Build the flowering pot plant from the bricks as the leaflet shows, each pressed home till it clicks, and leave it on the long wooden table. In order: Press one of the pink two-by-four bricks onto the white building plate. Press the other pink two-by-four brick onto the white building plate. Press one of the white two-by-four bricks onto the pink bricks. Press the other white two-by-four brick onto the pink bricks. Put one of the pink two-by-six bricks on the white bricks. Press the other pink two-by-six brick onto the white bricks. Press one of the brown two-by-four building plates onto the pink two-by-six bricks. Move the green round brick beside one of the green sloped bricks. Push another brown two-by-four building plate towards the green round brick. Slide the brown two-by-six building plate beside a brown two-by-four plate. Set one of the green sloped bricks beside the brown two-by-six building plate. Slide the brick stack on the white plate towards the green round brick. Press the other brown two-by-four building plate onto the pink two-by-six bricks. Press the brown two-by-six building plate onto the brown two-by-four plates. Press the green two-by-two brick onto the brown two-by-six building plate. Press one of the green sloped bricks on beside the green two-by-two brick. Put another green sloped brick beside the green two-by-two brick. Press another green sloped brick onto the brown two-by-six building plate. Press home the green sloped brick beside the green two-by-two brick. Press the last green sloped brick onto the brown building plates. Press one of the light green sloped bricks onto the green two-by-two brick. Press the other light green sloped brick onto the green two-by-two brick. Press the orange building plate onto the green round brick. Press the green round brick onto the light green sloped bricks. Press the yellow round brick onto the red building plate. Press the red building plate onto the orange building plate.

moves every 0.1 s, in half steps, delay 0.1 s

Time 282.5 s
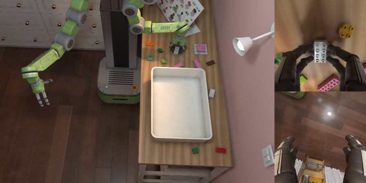C562 R362872445500600500532500405126t518426647i518574647m482574647r482426647e396825513 L583907562500600500596500473035t519525646i518475646m482475647r482525647e507848570

Lt500496500i500504500m500505500r500495500
Lt500496500i500504500m500501500r500499500
Lt500496499i500507498m500509498r500492498
Lt500486495i500522492m500524491r500477491
L500496502t500476489i500534483m500536482r500465482
L502492502t500474488i500536480m500538479r500462479
L502484502i500536481m500537480r500463480
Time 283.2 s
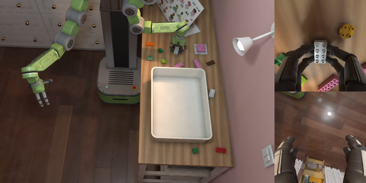C562 R362872445500600500532500405126t518426647i518574647m482574647r482426647e396825513 L583906562500600500596500473025t519521646i518480646m482479646r482521646e507848570

L500476502
L500466502
L502460502
L502468502
L500486502
